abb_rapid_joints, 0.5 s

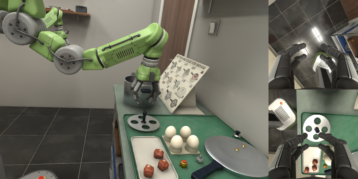R joints 44 -12 59 70 115 162 99, 385 -452 136, 7 10 -99, 85 -53 0, 29, tips 18 -22 147, 18 22 147, -18 22 147, -18 -22 146. L joints 33 -18 81 55 132 135 -153, 464 436 193, 19 7 -98, 33 -94 0, 40, tips 18 28 147, 18 -28 146, -18 -28 146, -18 28 146. Torso joints 787. Base. Camera -147 -869 409, 70 63 -33, 69 -72 10
T_ROB_R: MoveAbsJ [44.2,-12.4,59.5,69.7,114.9,162.4,98.7], vmax, fine, tool0;
T_ROB_R: g_MoveTo 28.9;
T_ROB_R: Set_thumb [18.4,-22.4,146.7];
T_ROB_R: Set_index [18.4,22.4,146.6];
T_ROB_R: Set_middle [-18.4,22.3,146.6];
T_ROB_R: Set_ring [-18.4,-22.0,146.4];
T_ROB_L: MoveAbsJ [33.4,-18.1,80.9,55.2,132.4,135.1,-153.3], vmax, fine, tool0;
T_ROB_L: g_MoveTo 39.8;
T_ROB_L: Set_thumb [18.4,27.9,146.6];
T_ROB_L: Set_index [18.4,-27.9,146.5];
T_ROB_L: Set_middle [-18.4,-27.9,146.5];
T_ROB_L: Set_ring [-18.4,27.9,146.5];
Set_torso [786.8];
Set_base [0.0,0.0,0.0];

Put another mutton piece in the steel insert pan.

T_ROB_R: MoveAbsJ [63.3,-5.3,48.2,70.4,120.7,153.9,96.6], vmax, fine, tool0;
T_ROB_R: Set_index [18.4,22.5,146.6];
T_ROB_R: Set_middle [-18.4,21.9,146.5];
T_ROB_R: Set_ring [-18.4,-22.1,146.3];
T_ROB_L: MoveAbsJ [33.4,-18.1,80.9,55.2,132.4,135.0,-153.2], vmax, fine, tool0;
T_ROB_L: g_MoveTo 40.2;
T_ROB_L: Set_thumb [18.4,28.1,146.7];
T_ROB_L: Set_index [18.4,-28.2,146.5];
T_ROB_L: Set_middle [-18.4,-28.2,146.5];
T_ROB_L: Set_ring [-18.4,28.2,146.5];
